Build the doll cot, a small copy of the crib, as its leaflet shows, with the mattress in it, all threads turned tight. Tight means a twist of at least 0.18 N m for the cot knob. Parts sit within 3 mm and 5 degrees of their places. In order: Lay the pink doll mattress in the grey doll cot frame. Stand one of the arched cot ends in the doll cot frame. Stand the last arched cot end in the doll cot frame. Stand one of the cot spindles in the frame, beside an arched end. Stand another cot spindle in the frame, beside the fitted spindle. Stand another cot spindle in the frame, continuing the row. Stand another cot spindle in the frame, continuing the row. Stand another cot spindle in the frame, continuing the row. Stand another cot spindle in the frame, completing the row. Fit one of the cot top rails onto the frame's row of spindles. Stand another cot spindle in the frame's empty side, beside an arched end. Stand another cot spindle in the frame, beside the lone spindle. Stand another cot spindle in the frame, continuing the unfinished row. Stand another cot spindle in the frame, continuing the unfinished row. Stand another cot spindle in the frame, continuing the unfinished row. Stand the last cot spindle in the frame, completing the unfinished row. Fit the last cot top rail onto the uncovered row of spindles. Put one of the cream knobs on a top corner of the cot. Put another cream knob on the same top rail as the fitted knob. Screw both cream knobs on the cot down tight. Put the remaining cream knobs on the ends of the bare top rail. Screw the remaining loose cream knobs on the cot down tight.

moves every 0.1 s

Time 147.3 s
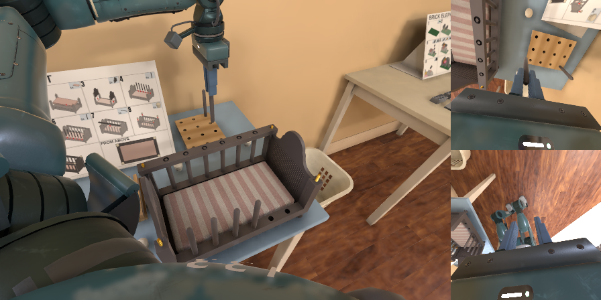C545 R621556258480597484564501423035e624521195 L493569371500600500460500592011e426517336 E536545

L528476450e508482497
L528479449e511483498
L528483449
L527495450
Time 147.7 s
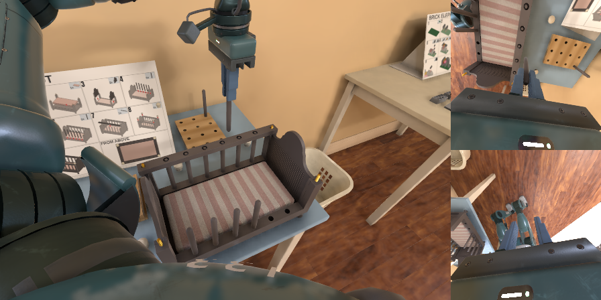C545 R621556258480597484564501423035e624521195 L504561350500600500460500592011e430510335 E536545

L528508450
L527521451
L526528453e529494505
L525532454e534493504
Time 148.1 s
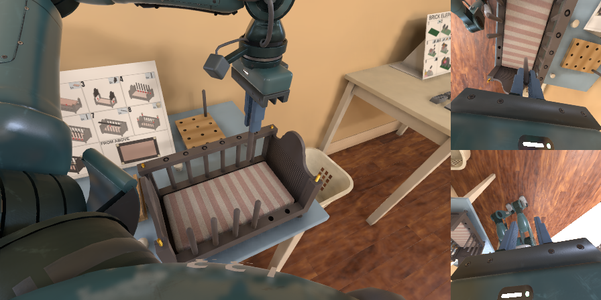C545 R621556258480597484564500423035e624521195 L515568329499600500460500592011e440507337 E536545

L525532455
L525532456
L523531459
L516529471
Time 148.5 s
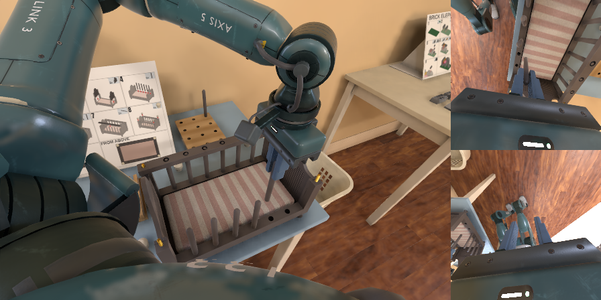C545 R621556258480597484564500423035e624521195 L524581311499600500460500592011e457505338 E536545

L508525485
L503516496
L501506499
hold
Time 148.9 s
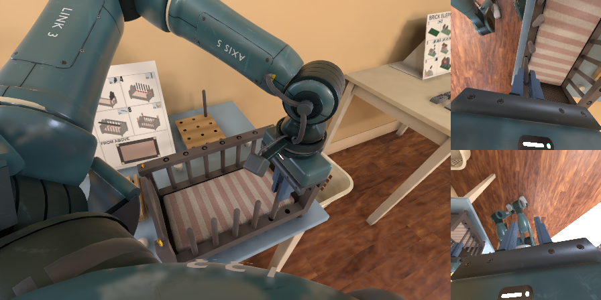C545 R621556258480597484564501423035e624521195 L526588307499600499460501592011e463508339 E536545

hold
hold
L500505501501500500500
L500510502501500499500
L499513501
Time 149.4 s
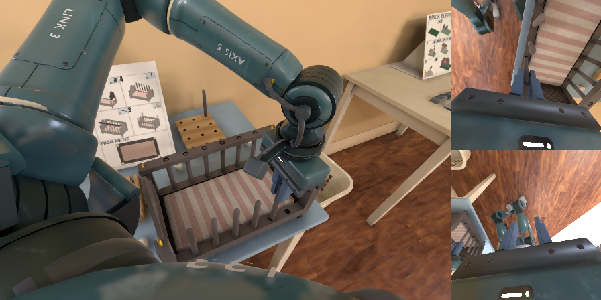C545 R621556258480597484564501423035e624521195 L526590307500600500460500592011e463509339 E536545

L500513501
L500514500
L500514500e506503500
L500509500e504500499
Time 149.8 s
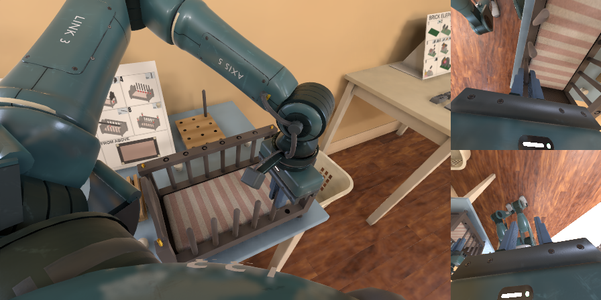C545 R621556258480597484564501423035e624521195 L526595307500600500460500592011e465511340 E536545

Le501500500
L500500500
hold
L500500500500500500515
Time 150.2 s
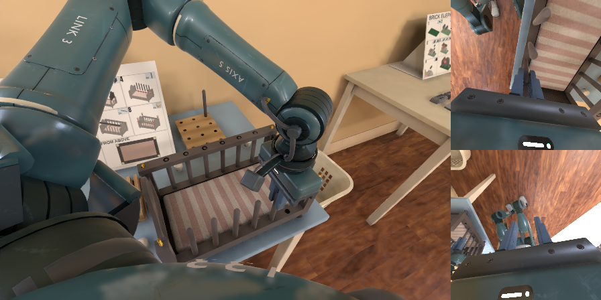C545 R621556258480597484564501423035e624521195 L526597307500600500460500592011e465511340 E536545

L500500500
hold
hold
hold
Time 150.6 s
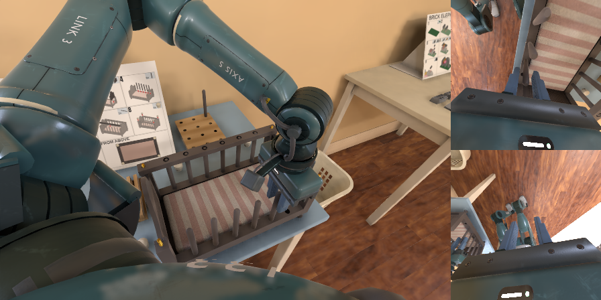C545 R621556258480597484564501423035e624521195 L526597307500600500460500592026e465511340 E536545

hold
L500485500
L500470501
L498460504
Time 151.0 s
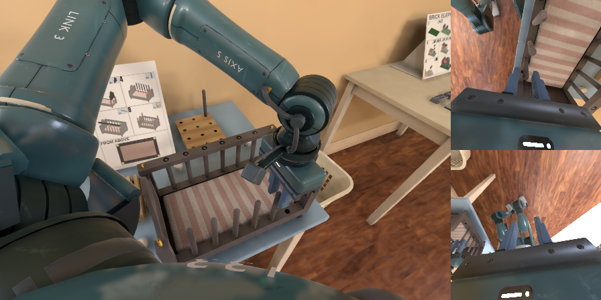C545 R621556258480597484564501423035e624521195 L526591307501600500460500592026e463508339 E536545

L496461510
L490472524501498500500
L485487538502496499500
L480498550502494499500e462509501
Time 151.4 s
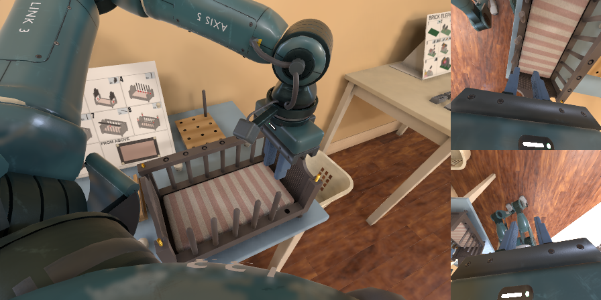C545 R621556258480597485564501423035e624521195 L522579317501600502458499591026e451506338 E536545

L477503556502493498500e462512500
L476504560503492498500e463514499
L476504561504492498500e467515498
L476504561504491497500e472515497
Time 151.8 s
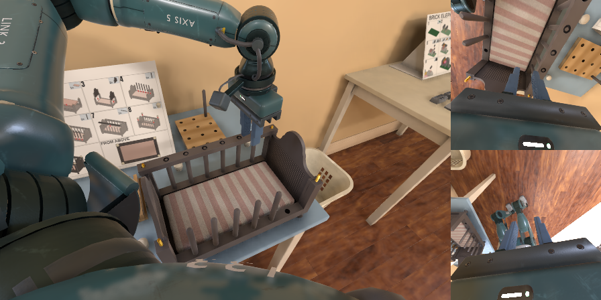C545 R621556258480597484564501423035e625521195 L513580341504600505448498586026e436512338 E536545

L476503560504490497500e476513497
L476503560504490497500e481511497
L477504561504490496500
L477504559503490496500
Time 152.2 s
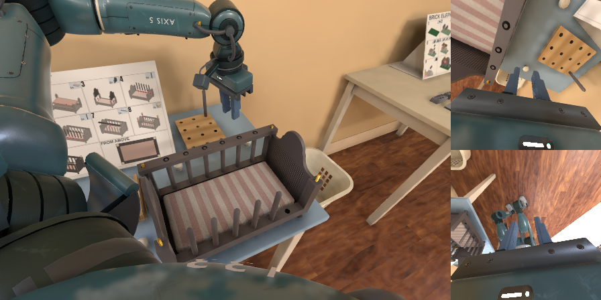C545 R621556258480597485564501423035e624521195 L503581367509599511436497577026e428517337 E536545

L477504559503490496500
L477503559503491496500
L477503560503491496500
L477503560503492497500e511503505
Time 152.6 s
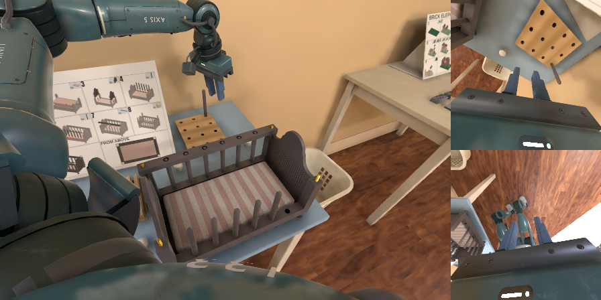C545 R621556258480597485564501423035e624521195 L494582389512598515427498569026e427522338 E536545

L478504560503493497500
L480504555503494497500
L483507549502495497500
L488514534502497498500
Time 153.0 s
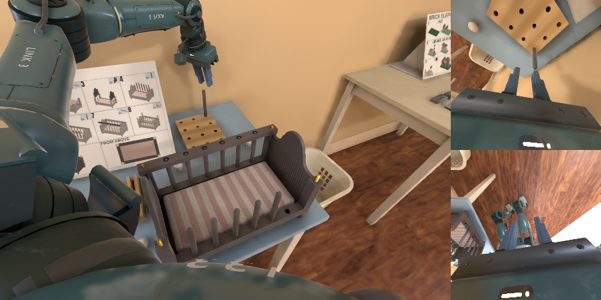C545 R621556258480597485564501423035e624521195 L484585415515597519420500560026e435525341 E536545

L494520519
L499514508
hold
L502500500
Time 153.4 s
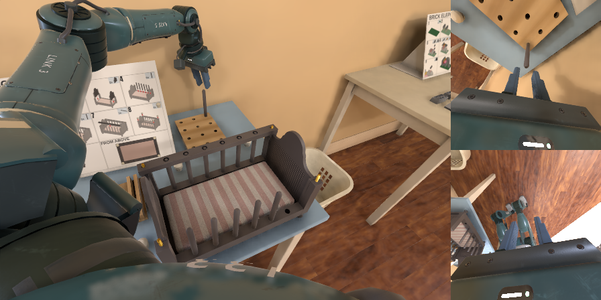C545 R621556258480597484564501423035e624521195 L482590421516597521420500560026e439528343 E536545

hold
hold
hold
L500512500500499500500
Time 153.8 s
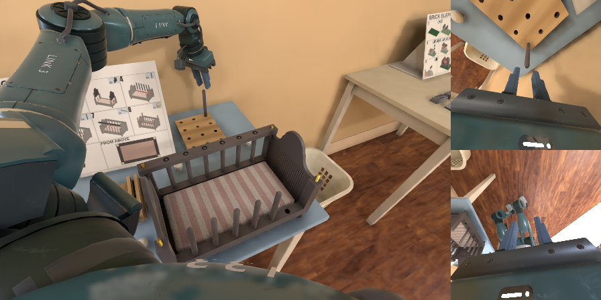C545 R621556258480597484564501423035e624521195 L483590421516596521420500559026e439528343 E536545

L499524499
L499530499
L499527500
L500517500
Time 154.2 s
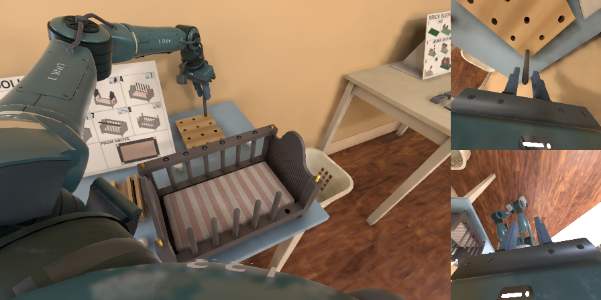C545 R621556258480597484564501423035e624521195 L482602420515597521419500559026e439533344 E536545

hold
hold
L500499500500500500474
hold
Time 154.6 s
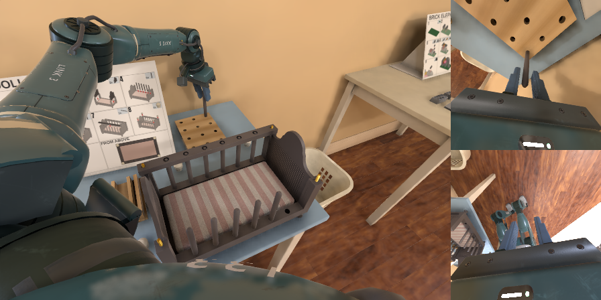C545 R621556258480597484564501423035e624521195 L482603420515597521419500559020e439534344 E536545

hold
hold
hold
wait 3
L500487500
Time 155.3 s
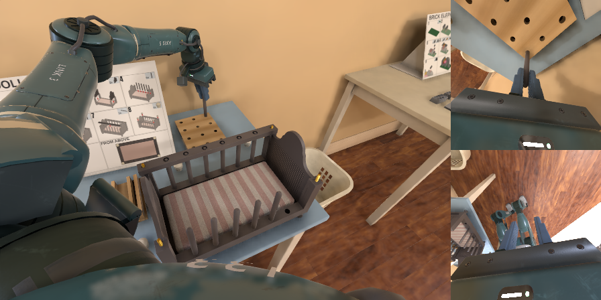C545 R621556258480597484564501423035e624521195 L482602420515597521419500559011e439534344 E536545

L501473499
L504465492
L509467483
L516471470e482479491
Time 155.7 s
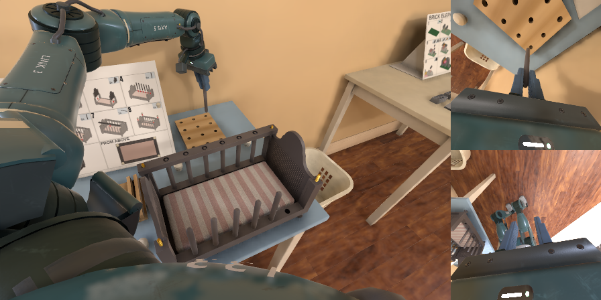C545 R621556258480597484564501423035e624521195 L483591418515596521419500559011e435528342 E536545

L522475458
L525476451
L525477451
L526477451
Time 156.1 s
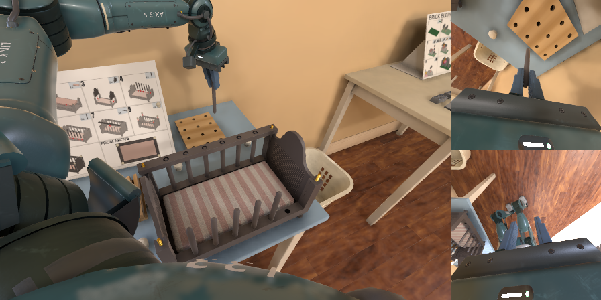C545 R621556258480597484564501423035e624521195 L492580401515596522419500559011e428520338 E536545

L527476450
L527476449e500484495
L526476450
L527476450
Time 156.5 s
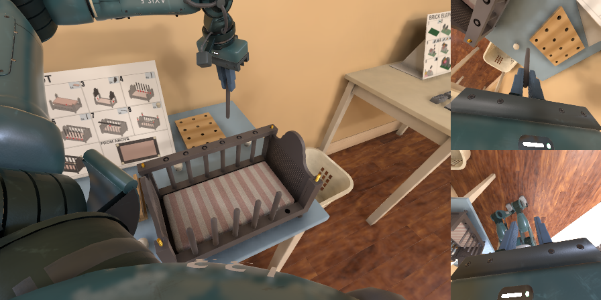C545 R621556258480597484564501423035e624521195 L503570379515597521419500559011e427514335 E536545

L527477450
L527479449
L527483449e518478497
L527495449
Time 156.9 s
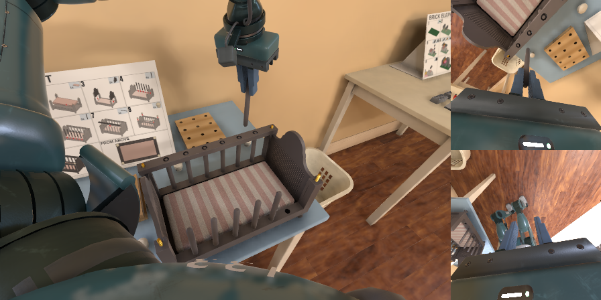C545 R621556258480597484564500423035e624521195 L515560355515597521419500559011e432507334 E536545

L527508450
L526521452
L525528453
L524531454e538493502
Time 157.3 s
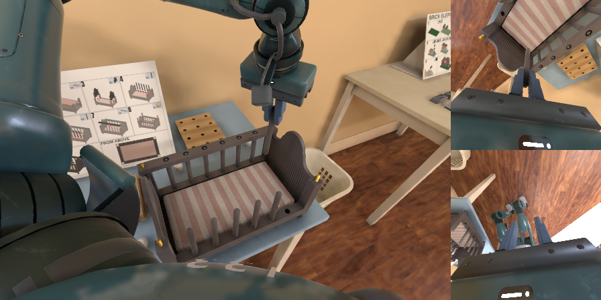C545 R621556258480597484564500423035e624521195 L526568335514597521419499559011e444502335 E536545

L525532453e544492500
L524531456
L521531460
L514528472
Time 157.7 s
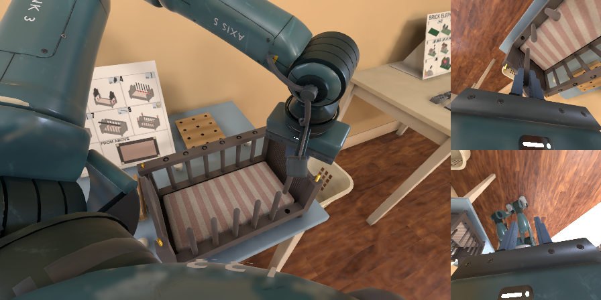C545 R621556258480597484564501423035e624521195 L535581316514597521419499559011e464500335 E536545

L507525485
L502515495
L501506499
hold
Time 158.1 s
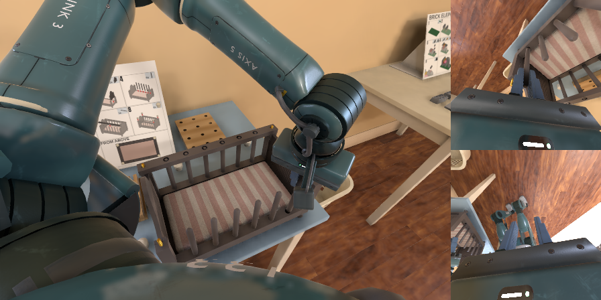C545 R621556258480597484564501423035e624521195 L537588312515597520419500559011e470503335 E536545

hold
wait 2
L499504502
L499509503500500499500
L500512503
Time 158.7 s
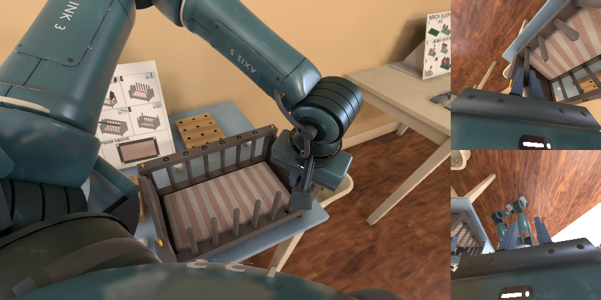C545 R621556258480597484564501423035e624521195 L537589313515597520419500559011e470504336 E536545

L500513501
L500515500
L500515500501500500500
L500509500e506501499
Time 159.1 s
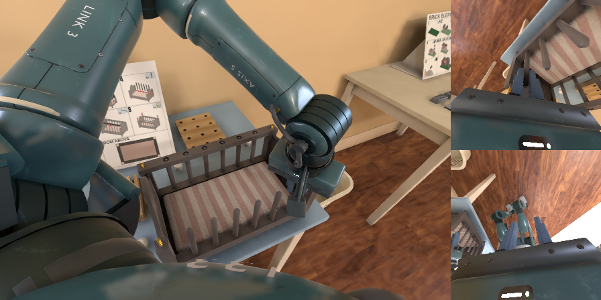C545 R621556258480597484564501423035e624521195 L537595313515597520419501559011e472507337 E536545

hold
hold
hold
L500500500500500500515
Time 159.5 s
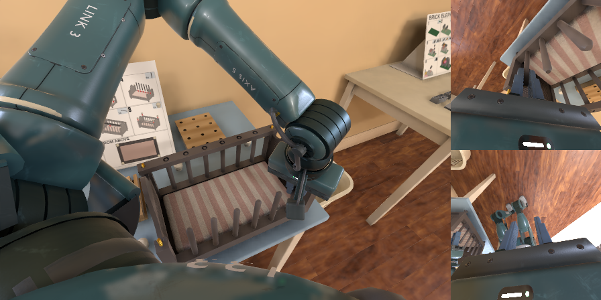C545 R621556258480597484564501423035e624521195 L537596313515597521419500559011e473506337 E536545

hold
hold
hold
hold
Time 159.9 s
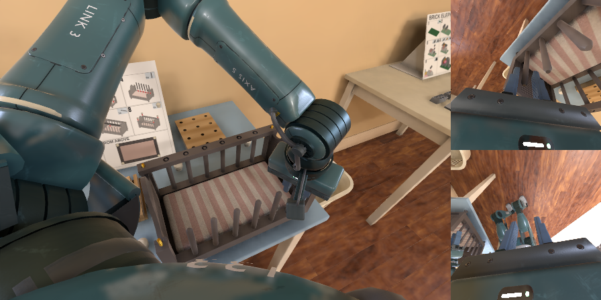C545 R621556258480597484564501423035e624521195 L537596313515597521419500559026e473506337 E536545

hold
hold
L500487500
L500472500
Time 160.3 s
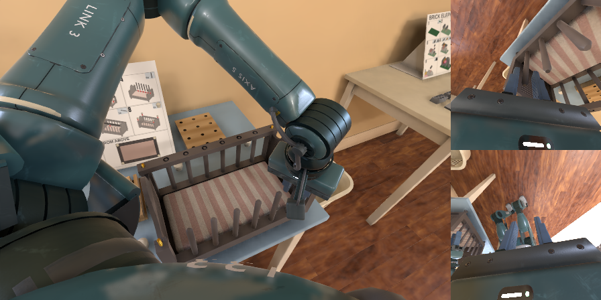C545 R621556258480597484564501423035e624521195 L537596313515597521419500559026e472505336 E536545

L500457500
L500452500
L500457500
L500468500e489486493
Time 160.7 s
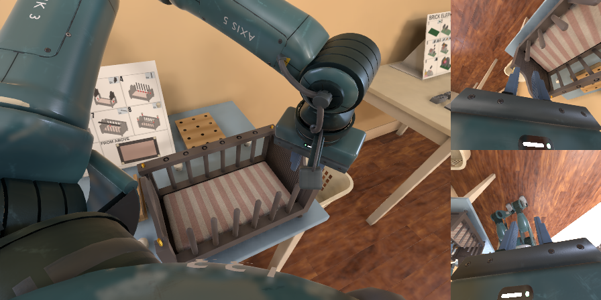C545 R621556258480597484564501423035e624521195 L537576313516597521419500559026e465498334 E536545

L500483500
hold
hold
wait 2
B500500501
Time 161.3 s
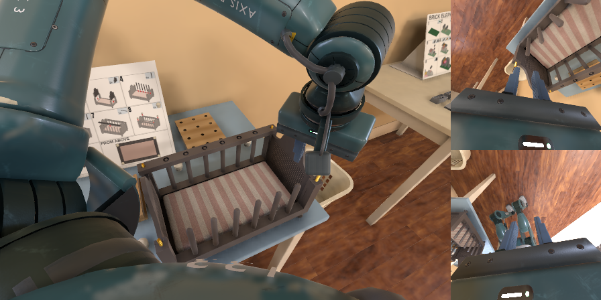C545 R621556258480597484564501423035e624521195 L537572313515597521419500559026e464496332 E536545

B498500506
B493501516
B488501528
B483502540
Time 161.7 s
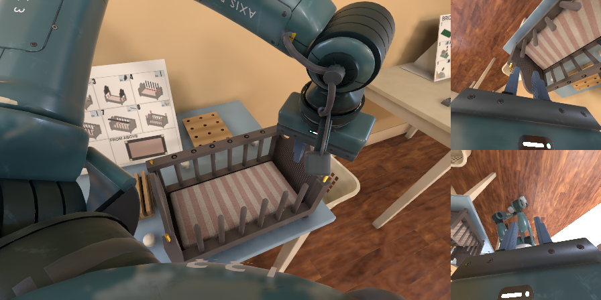C545 R621556258480597484564501423035e624521195 L537572313515597521419500559026e463496332 E536545

B480502550
B476502559
B473502567
B470502573
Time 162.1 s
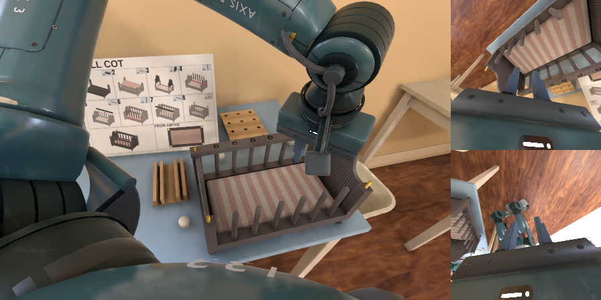C545 R621556258480597484564501423035e624521195 L537572313515597521419500559026e463496332 E536545

B468502577
B467502579
B467502579
B468502578
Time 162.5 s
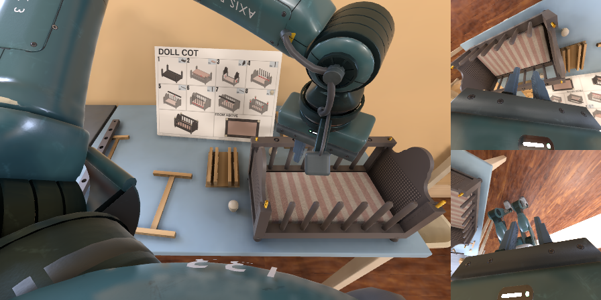C545 R621556258480597484564500423035e624521197 L537572313516597521419500559026e459496330 E536545

B469502575
B471502571
B474502564
B478502555
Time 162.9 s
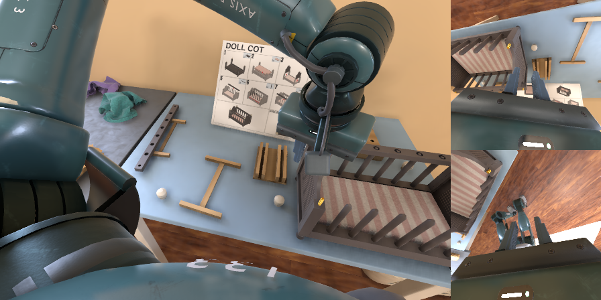C545 R621556258480597484564500423035e625521195 L537572313516597521419501559026e464496333 E536545

B481502546
B485501537
B490501525
B495500512
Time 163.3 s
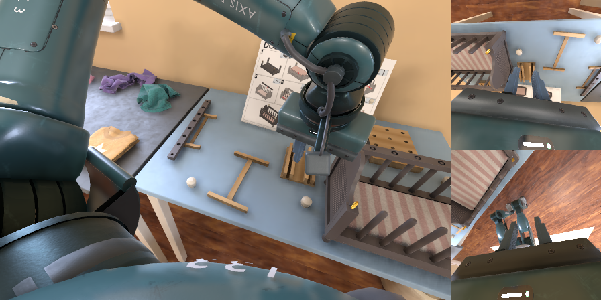C545 R621556258481597484564500423035e625521195 L537572313516597521419501559026e463496332 E536545

hold
hold
hold
hold
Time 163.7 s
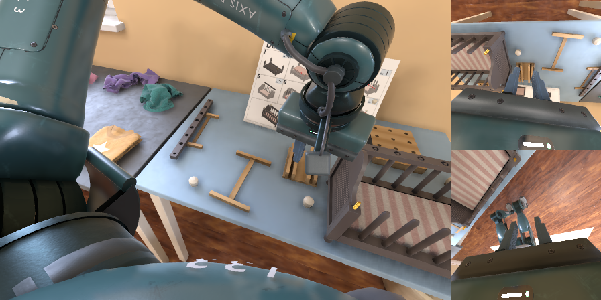C545 R621556258480597484564501423035e624521195 L537572313515597521419500559026e464496333 E536545

hold
R502500499 L499501501500500500507
R510500497501500499500 L492505510
R520500493503500497500 L482511520499499500510
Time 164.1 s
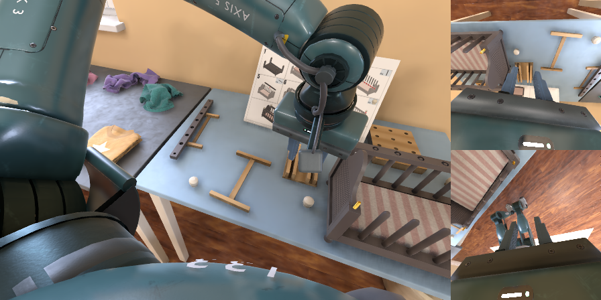C545 R624556257481597486564501423035e624521194 L535573316515597521419500559037e462497333 E536545

R532501490505500493500 L472518531498497501500
R540501488507500491500 L467522538497496501503
R544501486508500490500 L464523542497496502500e455523508
R542500486507500490500 L462524542496495502500e457524504
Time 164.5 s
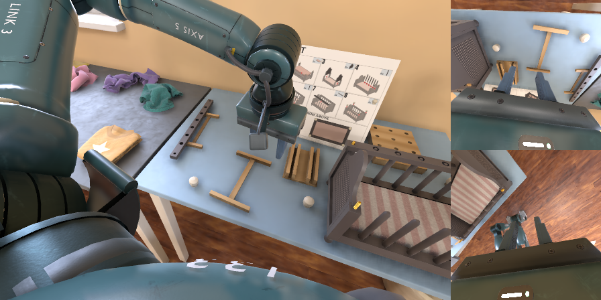C545 R640556251494600496564501423035e624524187 L521582332513598517416502554042e445506337 E536545

R534500489505500492500 L462524542496495502500e459527502
R524500493503500495500 L461524543496494502500e460534501
R513500497 L462524543496494503500
R505500498501500499500 L462524543496494503500e469529496
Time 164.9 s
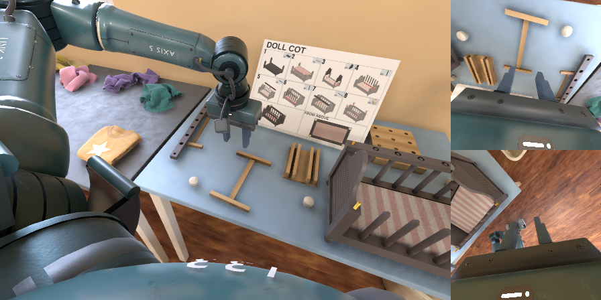C545 R649556249500600500564500423035e624525183 L505592350509599511412502547042e429519338 E536545

L462524542496494503500e474526495
R499500500 L462524541496494502500e481520495
L462523542496494502500
L462523542497494503500e490515497
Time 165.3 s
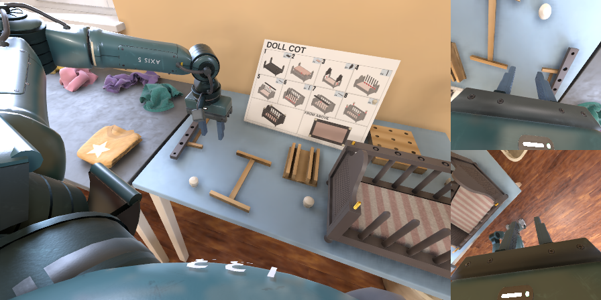C545 R649556249500600500564500423035e624525183 L489602368505600505408503539042e420528336 E536545

L462523542497495503500e494517499
L463523542497496503500e501512502
L463523542497496502500e506507504
L466522539498496502500
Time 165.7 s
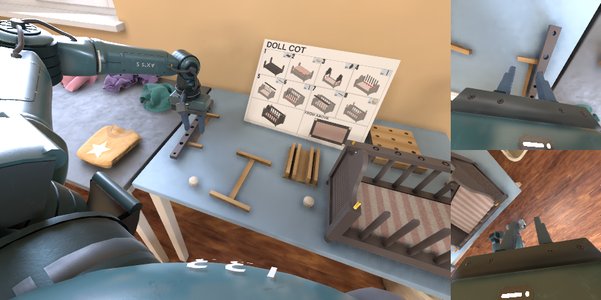C545 R649556249500600500564500423035e624525183 L474612386501600501406501533042e420533336 E536545

L472517532499497501500
L480512523500498501500
L490506513
hold
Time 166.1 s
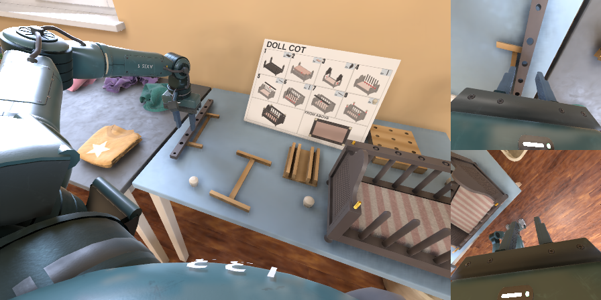C545 R649556249500600500564500423035e624525183 L467616394500600500405500530042e423535338 E536545

hold
hold
hold
L501508497
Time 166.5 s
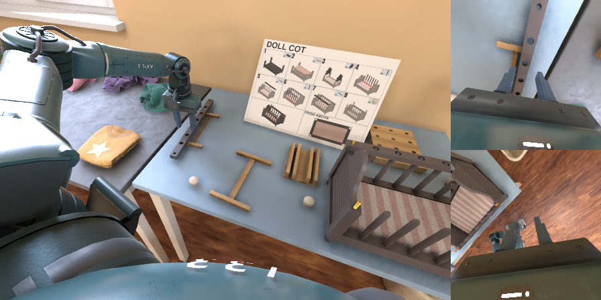C545 R649556249500600500564500423035e624525183 L467617394500600501405500530042e423535338 E536545

L503516496499501500500
L502520497
L501519499
L500512499
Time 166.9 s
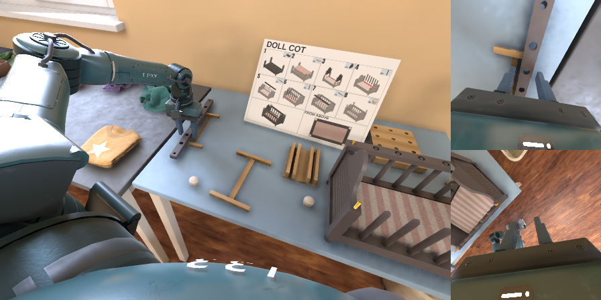C545 R649556249500600500564500423035e624525183 L467625393500600499405500531042e425538339 E536545

hold
hold
L500500500500500500460
L500500500500500500460
L500500500500500500460
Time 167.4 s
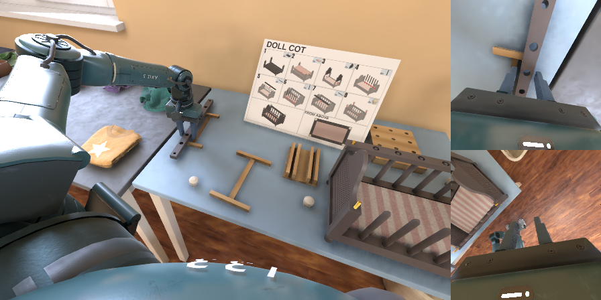C545 R649556249500600500564500423035e624525183 L467625393500600499405500531037e425538339 E536545

L500500500500500500467
hold
hold
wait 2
L502487499
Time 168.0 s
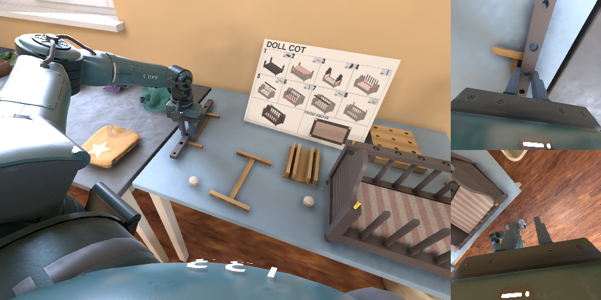C545 R649556249500600500564500423035e624525183 L468625393500600499405500531023e425538339 E536545

L506473496500501500500
L518467486501504500500
L530470475500507500500
L539470468500511500500
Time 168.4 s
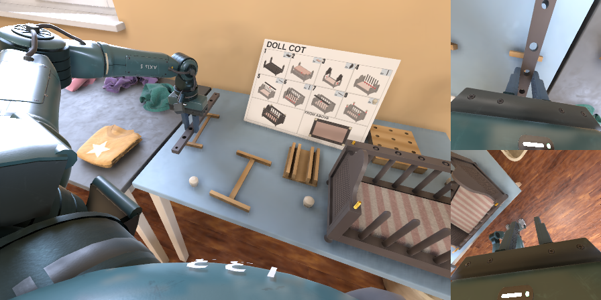C545 R649556249500600500564500423035e624525183 L472615389500600500406500535023e423534338 E536545

L543470465500513500500e507485502
L544472463500515500500e512485504
L545473462499516500500e516485505
L545474462499518500500e521485506
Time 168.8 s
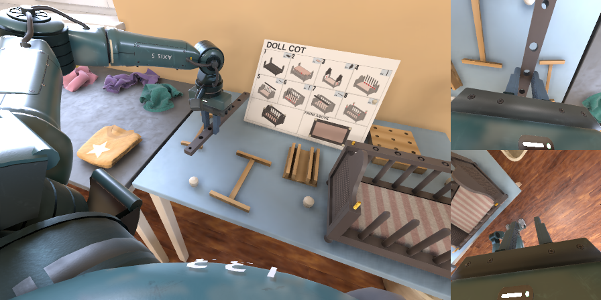C545 R649556249500600500564500423035e624525183 L493601371500600500417500555023e427528339 E536545

L545474463499519500500
L545475464500519499500
L543476465500519499500
L541476466500519500500
